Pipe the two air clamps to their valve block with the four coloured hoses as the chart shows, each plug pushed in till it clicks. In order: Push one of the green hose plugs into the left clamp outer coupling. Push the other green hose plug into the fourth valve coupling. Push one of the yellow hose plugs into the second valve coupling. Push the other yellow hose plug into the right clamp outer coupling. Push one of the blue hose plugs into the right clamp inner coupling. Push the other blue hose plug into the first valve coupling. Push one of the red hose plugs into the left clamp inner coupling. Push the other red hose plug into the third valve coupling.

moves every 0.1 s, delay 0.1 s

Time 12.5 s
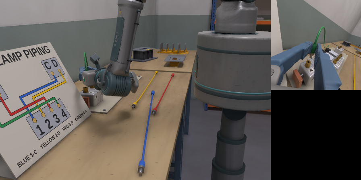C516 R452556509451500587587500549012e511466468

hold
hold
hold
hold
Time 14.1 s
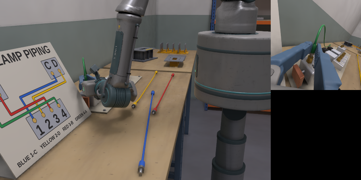C516 R451564511450499587587500550012e510475469

hold
hold
hold
R502502500
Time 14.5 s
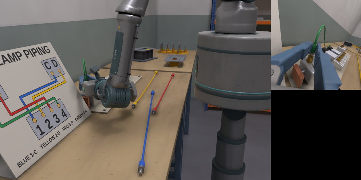C516 R451564511450499587587500550012e510475469

R502504501
R501506501
R501507501
R501508501
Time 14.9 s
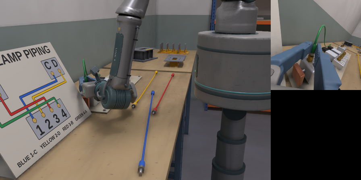C516 R451565511450498587587500550012e510477469

R501508502
R501506502
hold
R501501501
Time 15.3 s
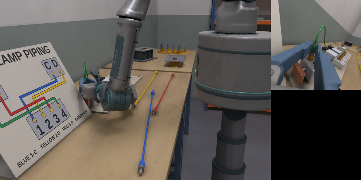C516 R451566511450498587587500550012e510478469

R501498501
hold
hold
hold
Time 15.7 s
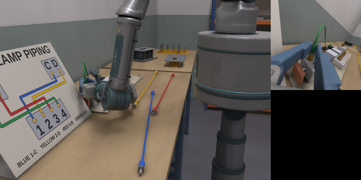C516 R451566511450499587587500550012e510477469

hold
hold
hold
hold
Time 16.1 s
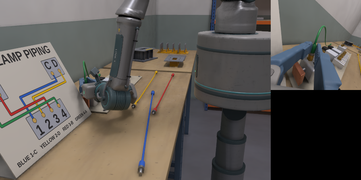C516 R451566511450499587587500550012e510477469

hold
hold
hold
hold
R502497501500501500515
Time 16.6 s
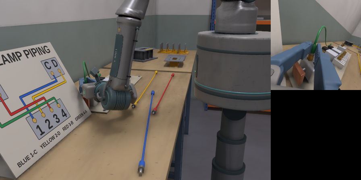C516 R451566511450499587587500550012e510477469

R502497501500501500511
hold
R501499501
hold
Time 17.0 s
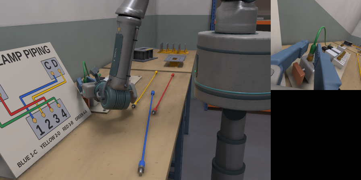C516 R451566511451499587587499549023e510476469

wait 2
R502499501
R503498499
R505497496
R508492493499500500500
R510484491497502499500
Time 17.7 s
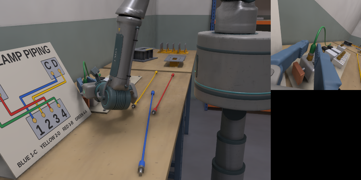C516 R452566510451500587587499549023e511475468

R510474493493504497500
R507465501489507495500
R502459515485509493504
R496457530482511491500
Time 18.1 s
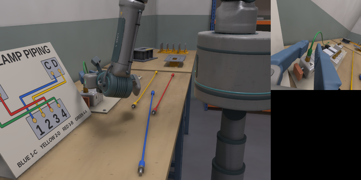C516 R455555508457512589590500544023e513455469

R493459541481512491500
R492463547481512491500
R492466549481511492500
R493468551482510493500
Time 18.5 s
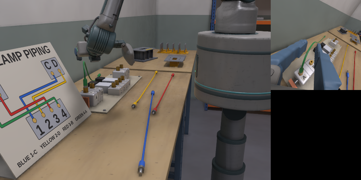C516 R452539525474540588596498529027e515429488

R494470553482509494500
R495472554483509494500
R495472554483509495500
R496473554483509495500
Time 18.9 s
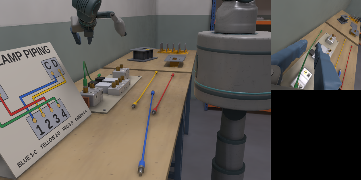C516 R449528547490563577598494518027e519414509

R497473554483508496500
R498474555483508497500
R499474555483507498500
R500474556484507498500
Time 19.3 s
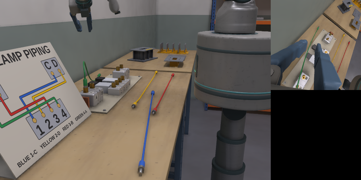C516 R447517569502580560599492508027e524408527

R501475556484507498500
R501476555483506499500
R502477556483505499500
R504478556483505500500
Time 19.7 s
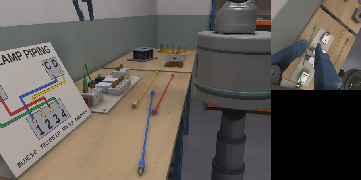C516 R447507592508592538600491501027e526410544

R505482556482505501500
R506487555482504501500
R506495550484503502500
R506504541487502502500
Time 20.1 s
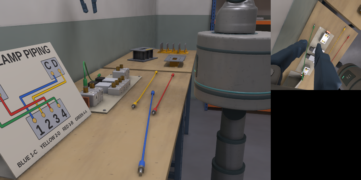C516 R449501615509599513600491497027e525422563

R506510529491501502500
R505512515494501501500
R503509505
hold
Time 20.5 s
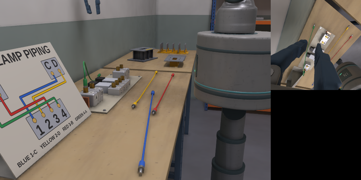C516 R451505626507600499600493497027e524431572

R501500499
hold
hold
R502500498
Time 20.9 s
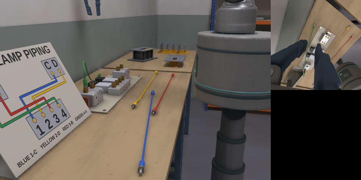C516 R450506627507600500600493496027e524432572

R502502498e498509501
R501506498e497514501
R501511498e497520502
R501515498e497524501
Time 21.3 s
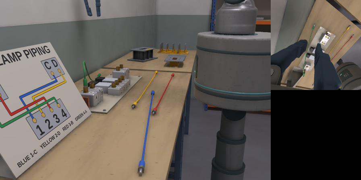C516 R451508627507600500600493496027e524434572

R502520498e498527501
R502523498e498528501
R501526498e497529502
R501523498e497528502
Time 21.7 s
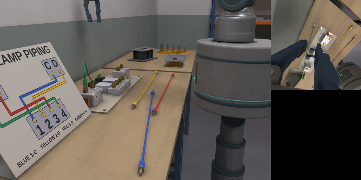C516 R451517627507600500600493496027e524443572

R501520498e497527502
R501517498e498526501
R501518498e498526502
R501519498e498526502
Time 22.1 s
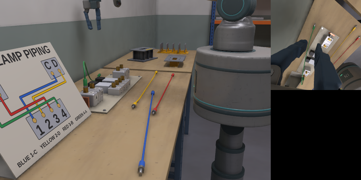C516 R450527627507600500600493496027e523451572

R502519498e498526502
R502518498e498527501
R501519499e498529502
R501519499e497528502
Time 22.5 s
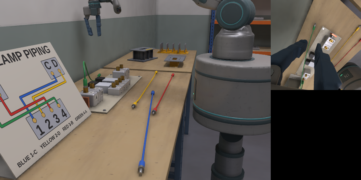C516 R451535627507600500600493496027e523460572

R501519498e498526502
R501519498e498526501
R501517498e498526501
R501517498e498526501
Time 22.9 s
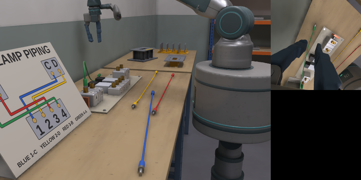C516 R450543627507600500600493496027e523468572

R502520498e498526501
R502521498e498527502
R501519499e498528502
R501519499e498527502
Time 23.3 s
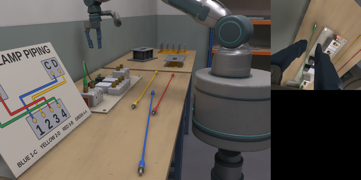C516 R451552627507600500600493496027e523477572

R501519499e498527502
R501520498e498526501
R501518498e498526501
R501519498e498526501
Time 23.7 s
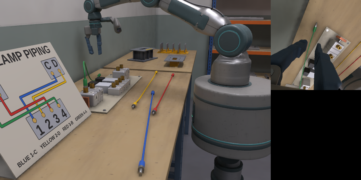C516 R451560627507600500600493496027e523485572

R501517499e498526501
R501518499e498526501
R501518498e498526501
R501520498e498526501
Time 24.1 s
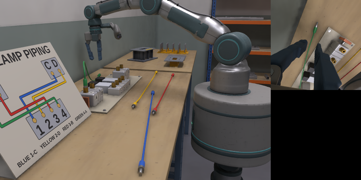C516 R451568627507600500600493496027e523494572

R501519498e498525501
R501518499e498525501
R501515499e498524501
R502511499e499523501
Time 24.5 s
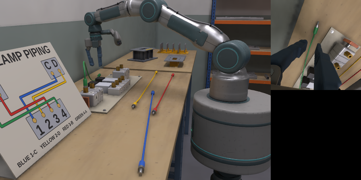C516 R450577627507600500600493496027e523502572

R502506498e499518501
hold
hold
hold
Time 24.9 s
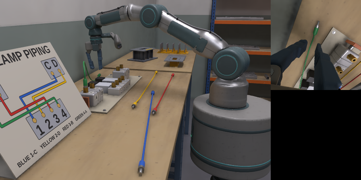C516 R451578627507600500600493496027e524505572

hold
hold
R501506505
R502512512500499499500
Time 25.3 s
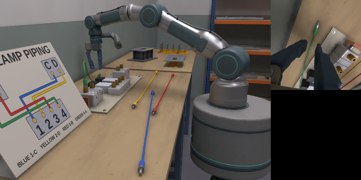C516 R451579627507600500600493496027e523506572

R502521518500498498500
R502524519500498497500
R502524512
R501521504
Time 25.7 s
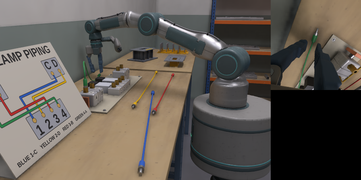C516 R451589635511599499599489499027e520520578

R501512499
R502508498
hold
hold
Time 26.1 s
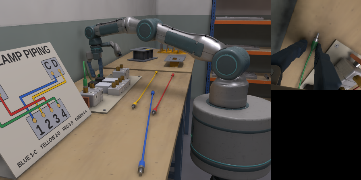C516 R451592635511599500599489499027e520521578

hold
R502503499500500500473
hold
hold
hold
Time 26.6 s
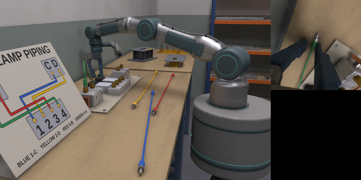C516 R451592635510599500599490499014e520521578

hold
hold
hold
hold
